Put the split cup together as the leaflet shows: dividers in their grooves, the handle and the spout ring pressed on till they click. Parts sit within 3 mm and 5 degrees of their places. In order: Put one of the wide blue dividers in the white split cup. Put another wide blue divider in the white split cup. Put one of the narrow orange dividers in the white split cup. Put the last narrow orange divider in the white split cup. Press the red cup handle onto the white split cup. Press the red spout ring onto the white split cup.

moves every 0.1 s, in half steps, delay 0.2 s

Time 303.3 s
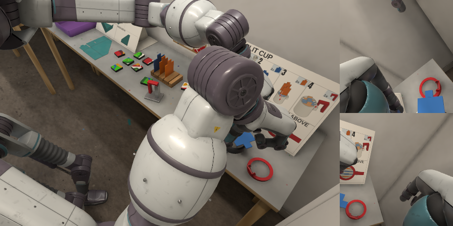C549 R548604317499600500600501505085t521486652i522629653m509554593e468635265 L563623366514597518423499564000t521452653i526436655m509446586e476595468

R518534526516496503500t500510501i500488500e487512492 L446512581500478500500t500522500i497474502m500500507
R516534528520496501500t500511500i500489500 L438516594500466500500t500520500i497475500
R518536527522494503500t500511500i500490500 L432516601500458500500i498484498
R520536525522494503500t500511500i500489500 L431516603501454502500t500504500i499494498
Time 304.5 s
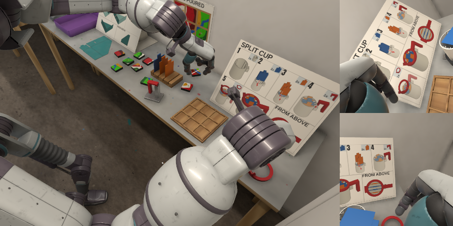C549 R559624333489591539598504517032t521521653i522592654m508554593e459648273 L526632422498598521400500492026t521474653i522410655m509446593e440597506

R520540525521496505500t500504500m500500501 L430518606503450501500e426480542
R520536525521494505500m500500502 L432514607503450501500e425474540
R519540523522494507500 L432518605501452502500e422470539
R519540523519496506500 L432518601501454502500e425468533
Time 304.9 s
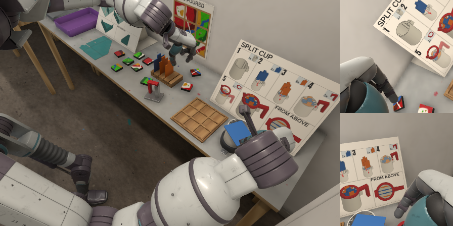C549 R564632339484583553597505522025t522525653i522587654m508555592e457651279 L512635445491598518410500456026t521474653i522410655m509446593e423593516

R518536521517496505500e495504504 L440512594503460501500e430464529
R516536520514496503500e496498484 L447512583501468502500
R511530513e495500487 L454514568501478502500
R507524508504500501500 L462516554501488502500
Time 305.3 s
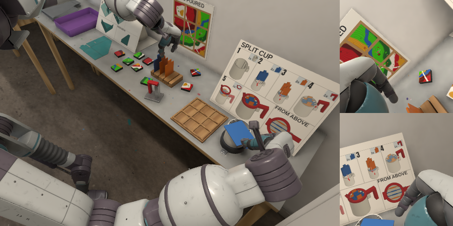C549 R567640345477574564596506527026t521526653i522589654m509554593e456653283 L497639466486598514429500429026t521474653i522410655m509446593e406586524

R504518505 L474516539
R503512503 L484514527
R503508503 L492510513
L496506506
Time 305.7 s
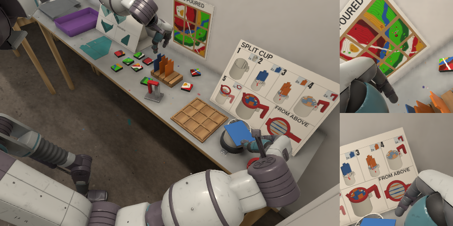C549 R569645347476571567596506529026t521526653i522589654m509554593e456653282 L489642479484598512437499422026t521474653i522410655m509446593e395578528

R500502500
hold
hold
hold
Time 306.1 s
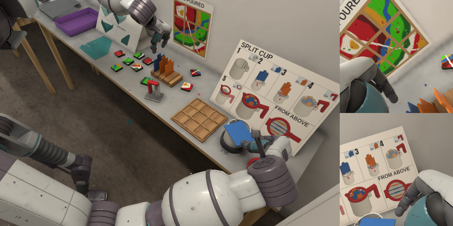C549 R569646347476571567596506529026t521526653i522589654m509554593e456654282 L488643480484598513437499422026t521474653i522410655m509446593e393577528

R501518504
R500536506
R500542506
R501534504
R501528502500502500500
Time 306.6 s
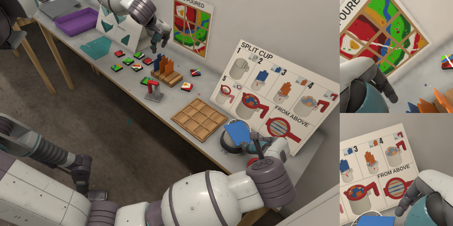C549 R569650348476571566596506529026t521526653i522589654m509554593e455654283 L488643480484598513437500422026t521474653i522410655m509446593e393577528

R498522501
R500512500
hold
R500500500
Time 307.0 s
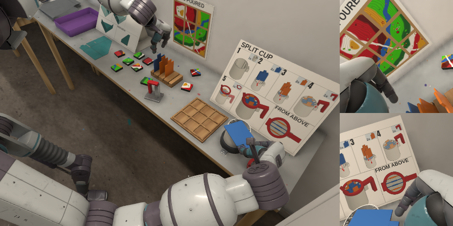C549 R570656349476571567596506528026t521526653i522589654m509554593e452656284 L488643480484598513437499422026t521474653i522410655m509446593e393577528

hold
Rt500502500i500499500
Rt500506500i500496500
hold
Rt500505500i501496500
Rt500504500i501496500
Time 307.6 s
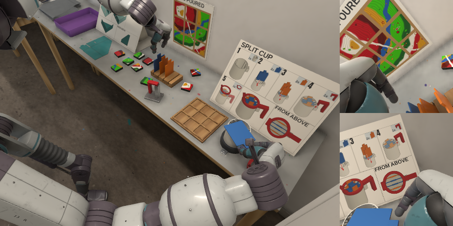C549 R570657349477571567596506528023t521528653i522588654m509554593e452656284 L488643480484598513437500422026t521474653i522410655m509446593e393577528

Rt500503500i501496500
Rt500503500i500496500
Rt500504500i500496500
Ri500496500
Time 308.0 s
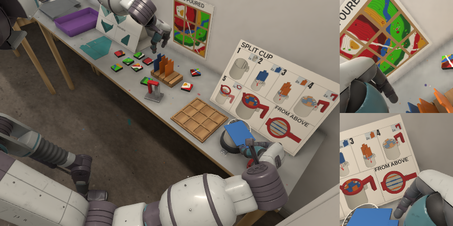C549 R570657349477571567596506528015t522533653i523583655m509554593e452656284 L488643480484598513437499422026t521474653i522410655m509446593e393577528

Rt499504500i500496500
Rt499504500i500496500
Rt500502500i500499500
Rt501505499i501495499m500500497
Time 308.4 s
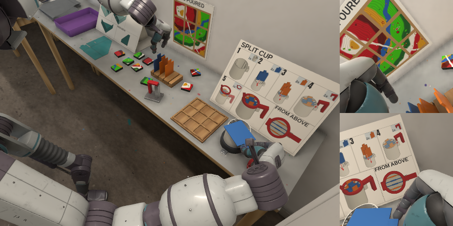C549 R570657349477571567596506528010t522537653i523579655m509554593e452656284 L488643480484598513437499422026t521474653i522410655m509446593e393577528

Rt501508497i501492497m500499496
hold
Rt501510498i501490498m500500496
Rt501510498m500500496
